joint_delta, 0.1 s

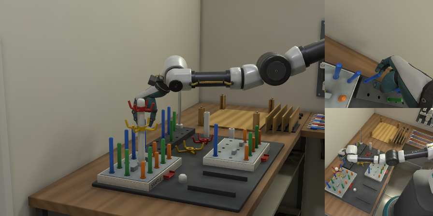R joints 61 2 28 -24 -56 41, 718 -319 135, 4 -3 -100, 82 -58 5, 26, tips 15 26 124, 24 68 125, 7 67 125, -10 40 66, -21 39 59. Torso joints 440. Base. Camera 678 1271 541, -1 -98 -22, -100 1 0

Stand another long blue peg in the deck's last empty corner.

R500500499500501500495t500505500i499497500m500496500r500500500l500500500 B500500500
